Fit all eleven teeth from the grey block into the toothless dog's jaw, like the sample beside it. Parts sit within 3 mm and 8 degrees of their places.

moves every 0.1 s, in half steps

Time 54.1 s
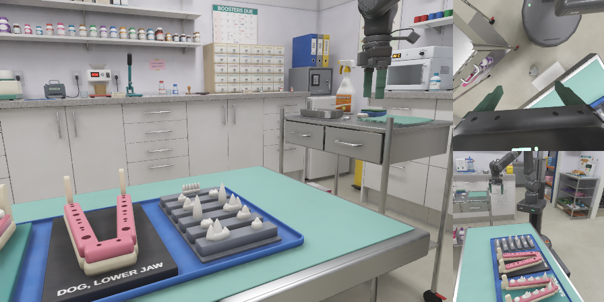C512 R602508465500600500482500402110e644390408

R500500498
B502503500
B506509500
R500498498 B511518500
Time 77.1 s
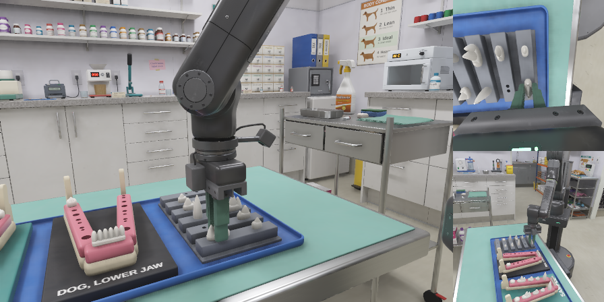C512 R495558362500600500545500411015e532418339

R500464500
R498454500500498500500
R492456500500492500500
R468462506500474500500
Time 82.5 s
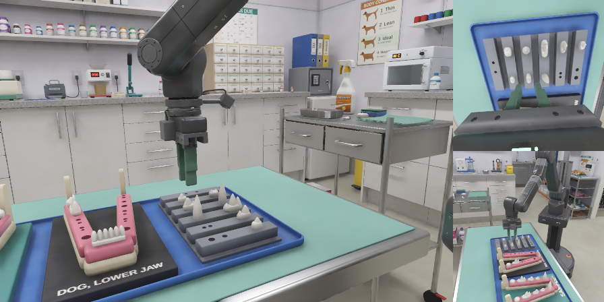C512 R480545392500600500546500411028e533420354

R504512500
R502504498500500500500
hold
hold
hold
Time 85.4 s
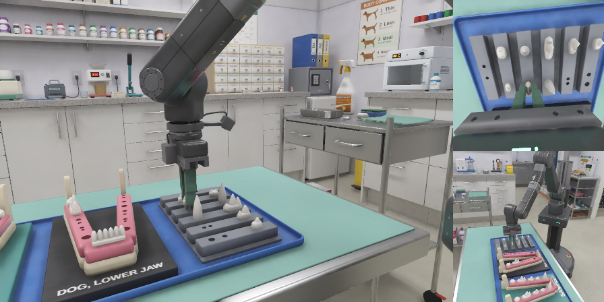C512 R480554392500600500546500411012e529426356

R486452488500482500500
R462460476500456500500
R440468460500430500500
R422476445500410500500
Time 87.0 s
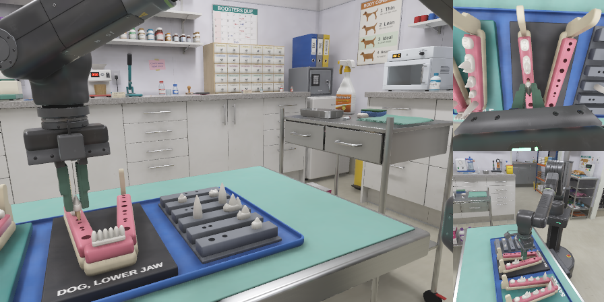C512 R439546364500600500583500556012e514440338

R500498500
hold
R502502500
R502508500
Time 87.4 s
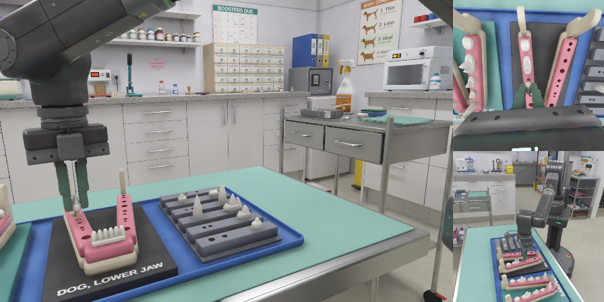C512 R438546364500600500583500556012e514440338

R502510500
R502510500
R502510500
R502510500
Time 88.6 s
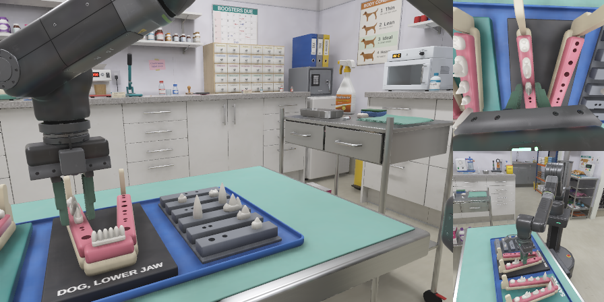C512 R438551364501600500583500556028e512443338

hold
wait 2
R504474500
R506452502500504500500
R516438514500518502500
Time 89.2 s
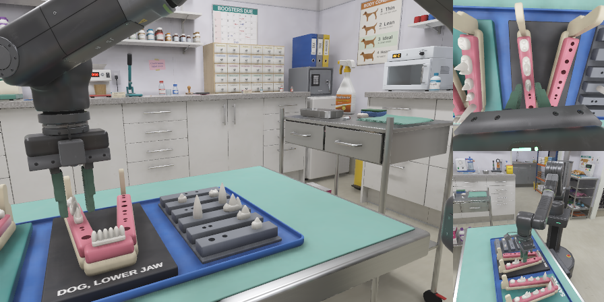C512 R439546364500600500584500555028e514440338

R530438530500538500500
R552444552500566500500
R570458570500590500500
R577472581500602500500
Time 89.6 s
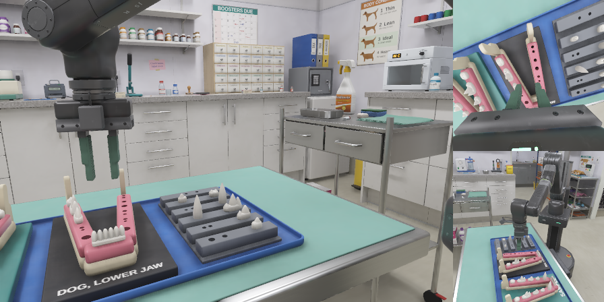C512 R449535375500600500599500511028e523429343

R579488581500604500500
R581504581500606500500
R581516581500604498500
R571532572500594498500
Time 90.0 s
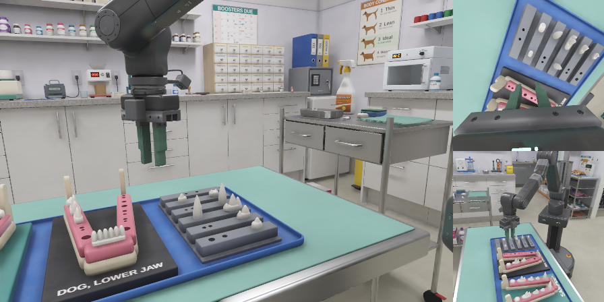C512 R466535393500600500578500437028e531423353

R558546558500578500500
R538544534500548500500
R518534516502522500500
R508522504502508500500
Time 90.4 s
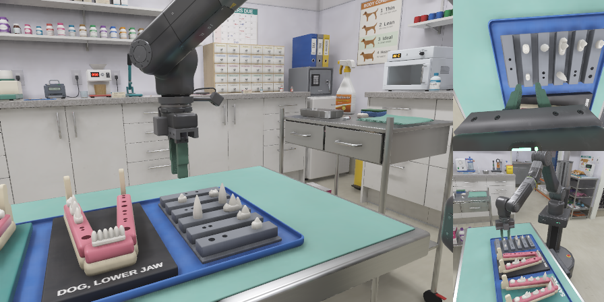C512 R475545402500600500547500412028e531425359

R504512502500504500500
R502504500
hold
hold
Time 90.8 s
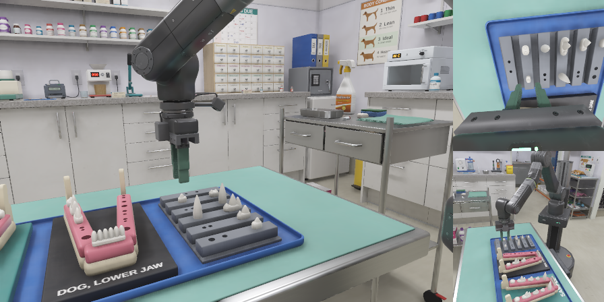C512 R475546402500600500545500411028e530426360

R502516498
R502534498
R502544498
R502542500
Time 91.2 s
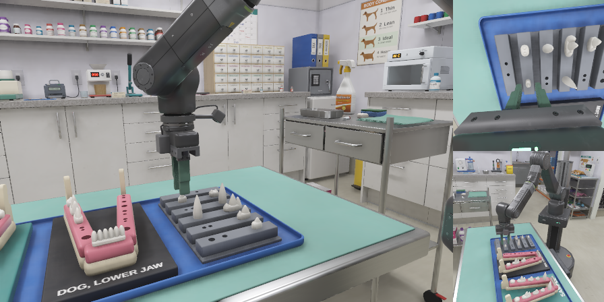C512 R475554402500600500545500411028e528430361

R502534500
R500522500
R500510498
hold
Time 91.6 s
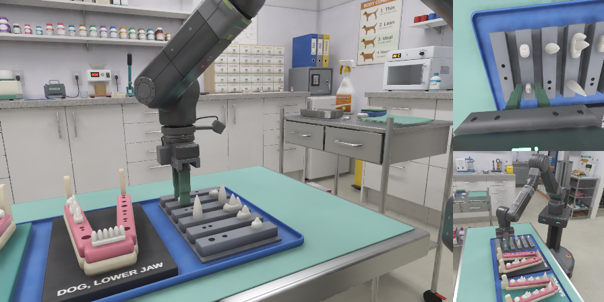C512 R475559402500600500545500411028e526433362

hold
R502498500500500500472
hold
hold
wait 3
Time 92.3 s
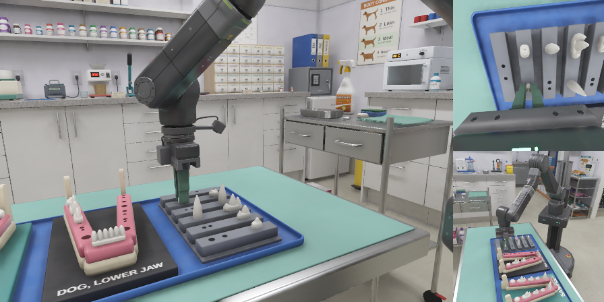C512 R475559402500600500545500411011e525433362

hold
hold
R502476498
R500456496
R496442492502492500500
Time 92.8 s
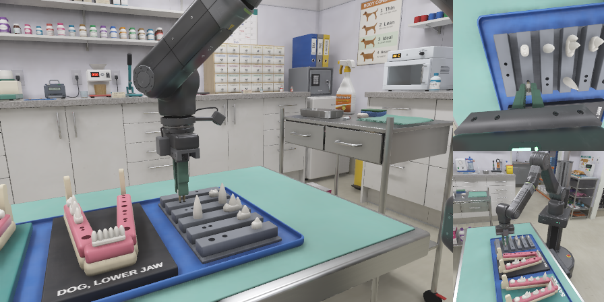C512 R475553402500600500546500411011e527430361

R488440482500480500500
R470442454500452500500
R451452428500424500500
R437466410500406500500
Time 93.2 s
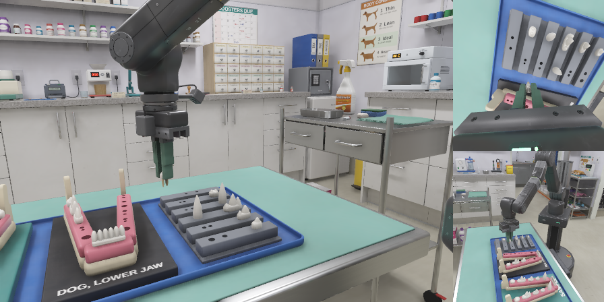C512 R467541390500600500579500439011e529425354

R431476402500396500500
R431488400500390500500
R431500400500390500500
R435512406500398500500
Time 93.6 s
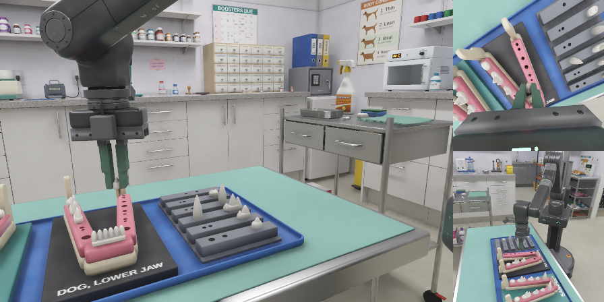C512 R451540369501600501599499515011e523428341

R443518416498410500500
R462522444498438502500
R480522470500466502500
R492516486500482502500
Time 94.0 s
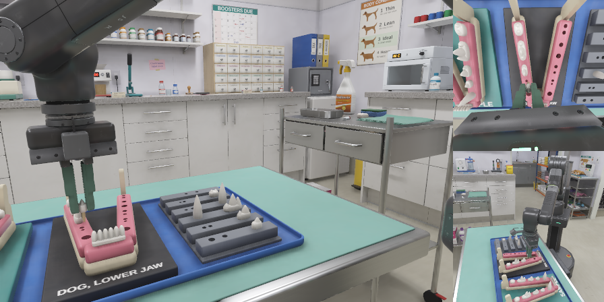C512 R443545358500600500584500553011e518434335

R496510492500490500500
hold
hold
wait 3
R502498502
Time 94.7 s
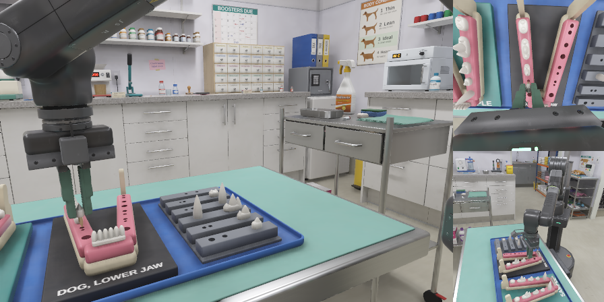C512 R443546357500600500583499556011e517435334

hold
hold
hold
R502502500
R502506500
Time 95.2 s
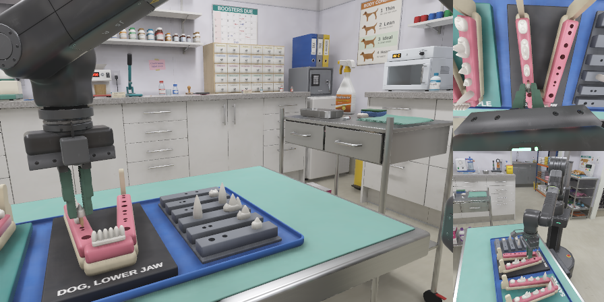C512 R443546357500600500583500556011e517435334

R502510500
R502510500
R502510500
R502510500
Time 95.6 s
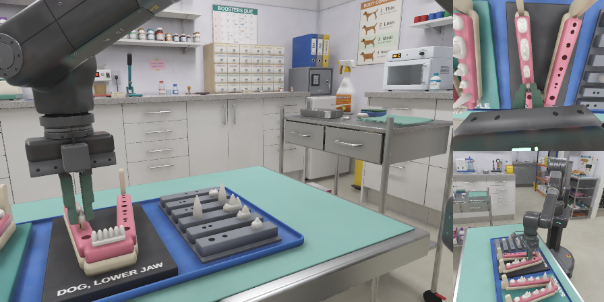C512 R443549357500600500583500556011e516437334

R502510500
R502510500
R502508500
R502506500
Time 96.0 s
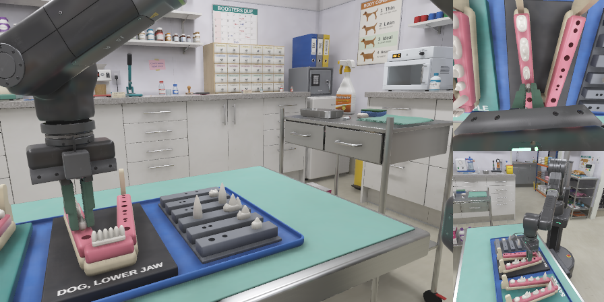C512 R443551357500600500583500556011e515438334

R500504500500500500517
hold
hold
hold
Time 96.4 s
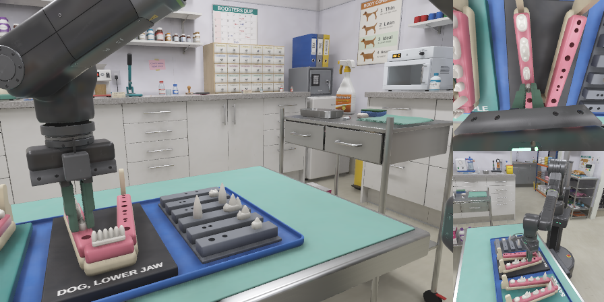C512 R443551357501600500583499556021e515438334

hold
hold
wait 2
R506476500500502502500
R510452504500510502500
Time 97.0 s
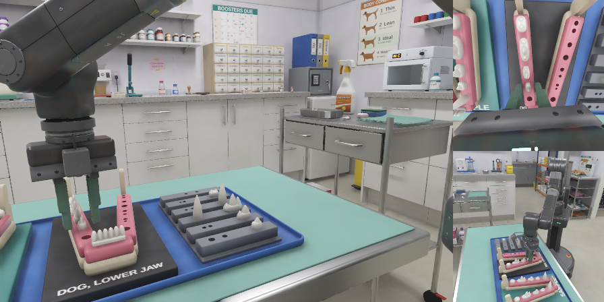C512 R443548358500600500584500555028e516437334

R526438514500528500500
R546438526500550498500
R566444538500574500500
R582458547500590500500
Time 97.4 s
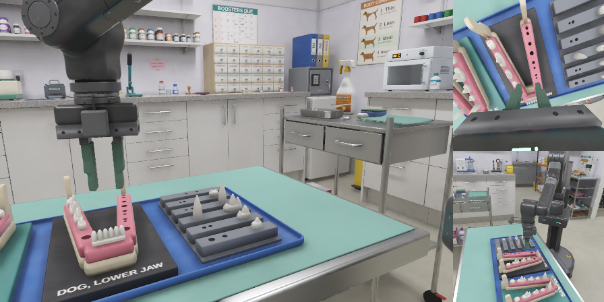C512 R454536364500600500599500513028e524426337

R590476549498598500500
R590490551500602500500
R590504553500604498500
R586518551500600498500
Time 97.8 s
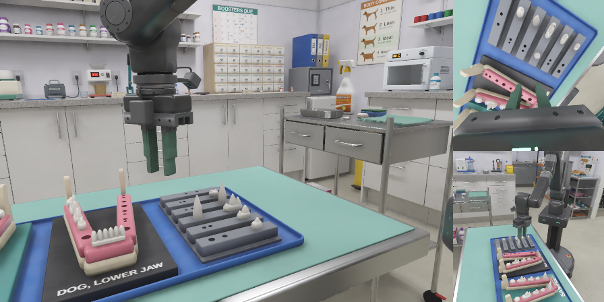C512 R474535375500600500581500441028e535416343

R576534543500586500500
R562542532500570500500
R540540520500544500500
R518532510502520498500
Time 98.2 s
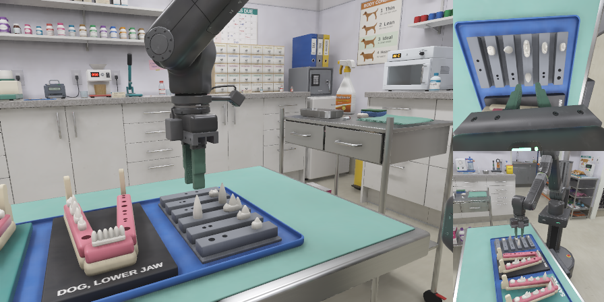C512 R485544382500600500547500412028e537415348

R506522502502508498500
R504512500500504500500
R504504500
hold
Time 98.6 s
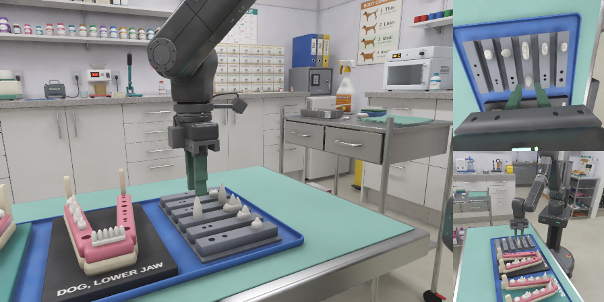C512 R485546382500600500545500411028e535417349

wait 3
R500498498
hold
R500500498
hold
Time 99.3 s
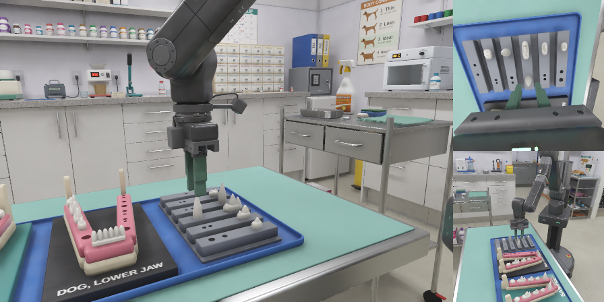C512 R485547382500600500545500411028e535417349

hold
hold
R502514500
R502532500
R502544498
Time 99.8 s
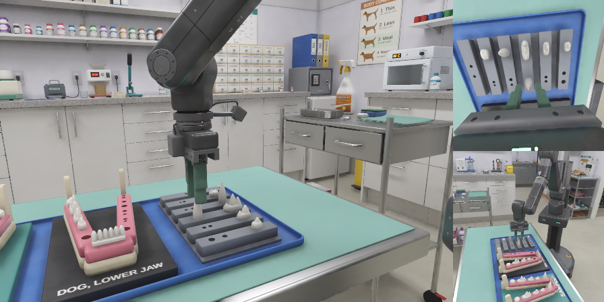C512 R485551382500600500545500411028e533419349

R502544498
R502534498
R502524500
hold
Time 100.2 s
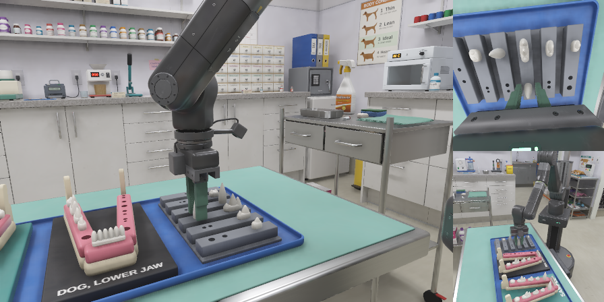C512 R485558382500600500545500411028e529424351

R502502500
hold
R502498498500500500472
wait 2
R500500500
hold
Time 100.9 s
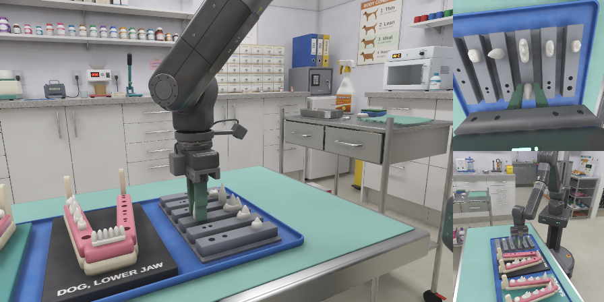C512 R485558382500600500545500411017e529424351

hold
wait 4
R502478500
R500458498500498500500
R496450494500492500500
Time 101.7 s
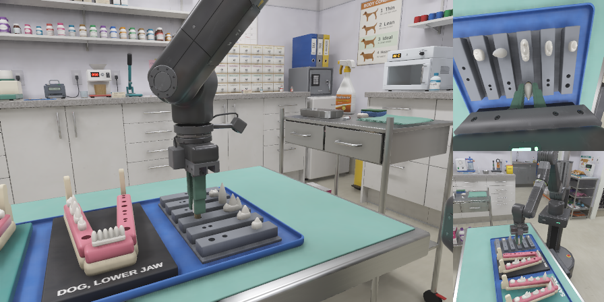C512 R485554382500600500546500411016e531421350

R488452488500482500500
R468458472500458500500
R446466454500430500500
R430478438500408500500
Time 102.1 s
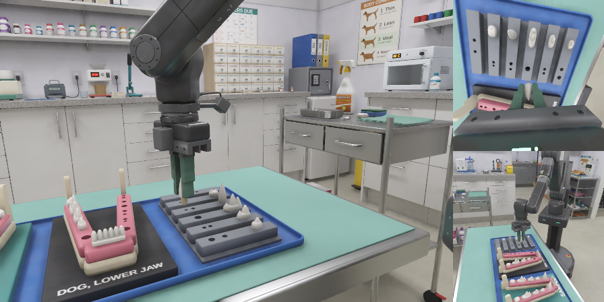C512 R478545376500600500571500430016e533418345

R420484431500396500500
R419490427500392502500
R418494429500392502500
R422500433500398500500
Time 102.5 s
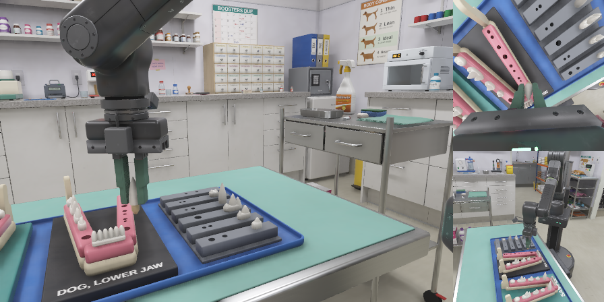C512 R460543361500600500600500502016e526424336

R430504442498408500500
R452508458498434502500
R474508474500462502500
R486506486500478502500
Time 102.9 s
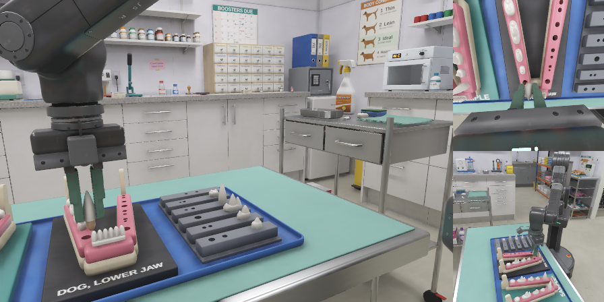C512 R449545351500600500586500551016e520430331

R492504494500488500500
R498502498500496500500
hold
hold
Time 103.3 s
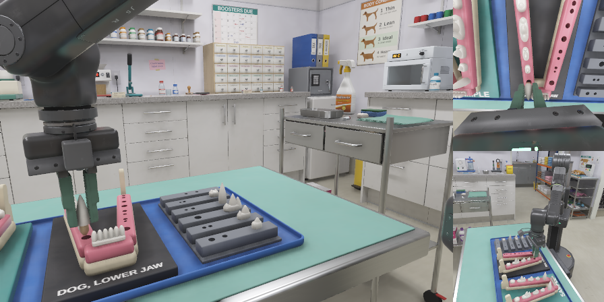C512 R448545350500600500583500556016e519431330

hold
hold
hold
R502498502
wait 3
R502502500
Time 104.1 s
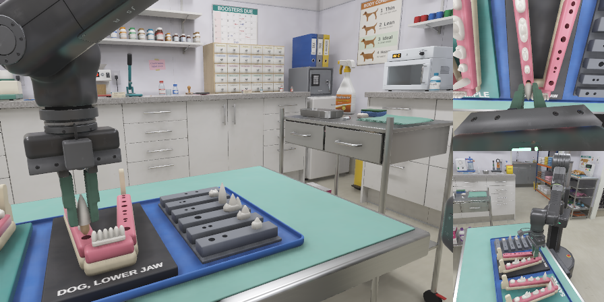C512 R448545350500600500583500555016e519431330

R502506500
R502510500
R502510500
R502510500
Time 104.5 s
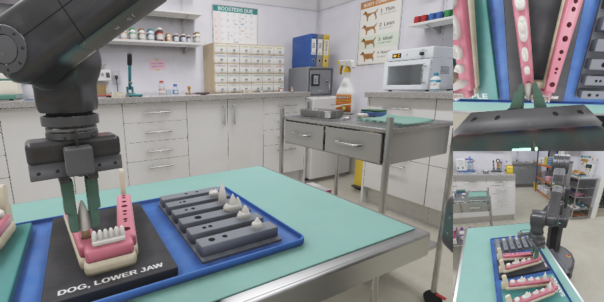C512 R448548350500600500583500555016e519432330

R502508500
R502508500
R502510500
R502510500
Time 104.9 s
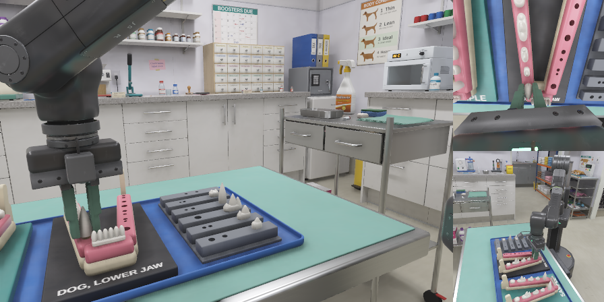C512 R448550350500600500583500555016e518433330

R500506500
R500502500500500500512
R502500500
hold
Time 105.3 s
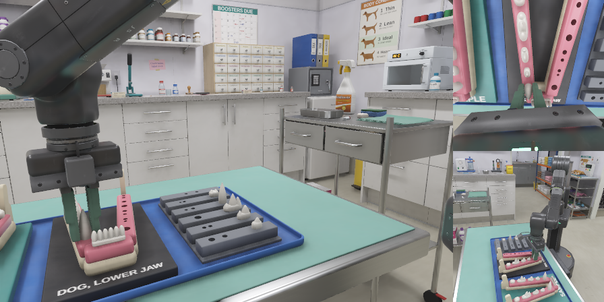C512 R448551350500600500583500555016e517434330

hold
hold
hold
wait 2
R502476500
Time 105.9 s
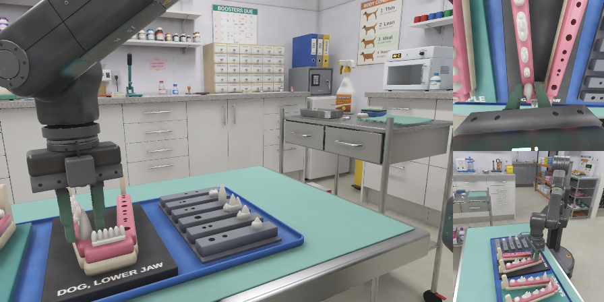C512 R448551350500600500583499555028e517434330

R502454500
R502442502
R504444504500502500500
R516456520500516500500
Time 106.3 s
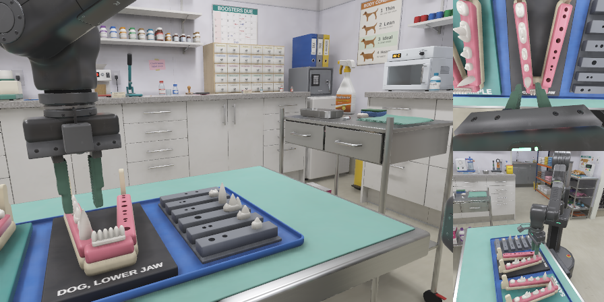C512 R448539351500600500584500554028e521428330

R530472540500532500500
R550482566500552500500
R565486586500570500500
R573490599500580500500
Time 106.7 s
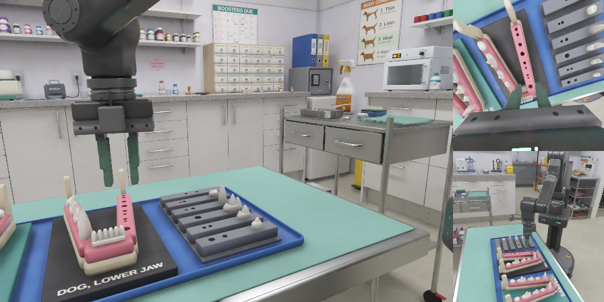C512 R460536367500600500599500513028e528422337

R575496603500582500500
R577502605500584500500
R577506605500584500500
R577512603500584500500
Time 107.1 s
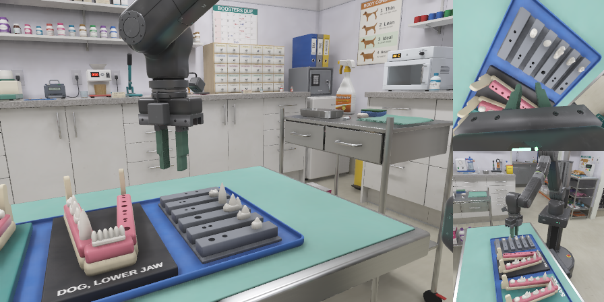C512 R474536387500600499591500459028e535418350

R575518601502582500500
R569524592502574498500
R559530576500564498500
R538530548500542500500
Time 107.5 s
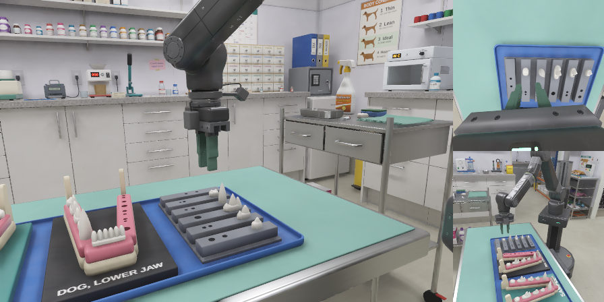C512 R490543408500600499551499414028e539419362

R520526524502520500500
R508518508502508500500
R504510502500504500500
R502504500
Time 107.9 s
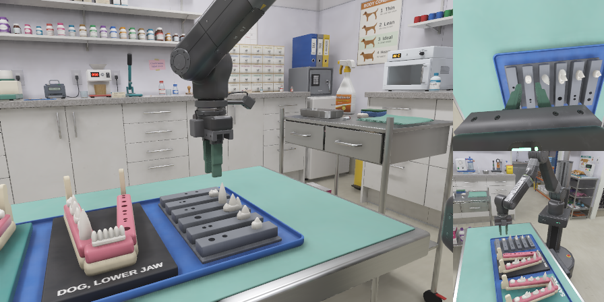C512 R492546411500600500545500411028e538421365

R502500500
hold
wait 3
R500498496
hold
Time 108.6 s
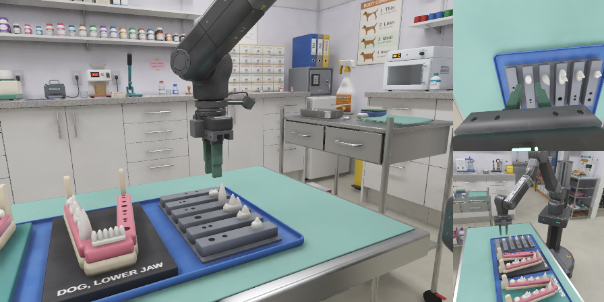C512 R491546410500600500546500411028e538421365

hold
hold
R502514498
R502532498
R500544498
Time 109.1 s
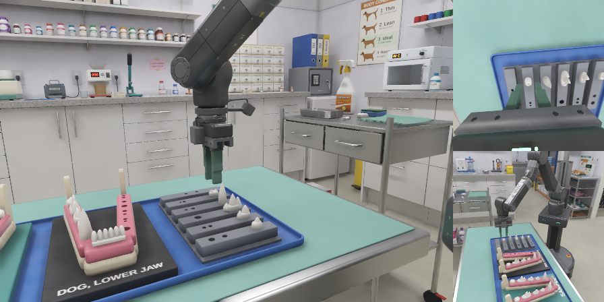C512 R491551410500600500546500411028e536423366

R502544498
R502534498
R502522498
R500510498
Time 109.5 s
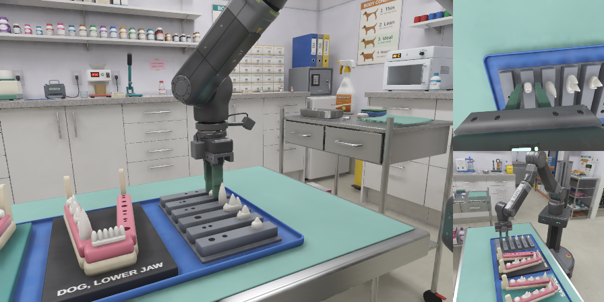C512 R491558410500600500546500411028e533428368

hold
hold
R502498500500500500472
hold
hold
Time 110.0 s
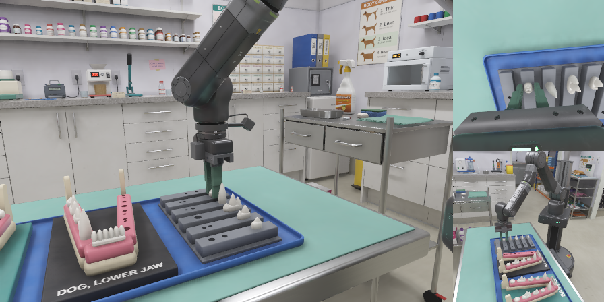C512 R491558410500600500546500411016e533428368

hold
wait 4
R502480498
R500458498
R494428496502494500500
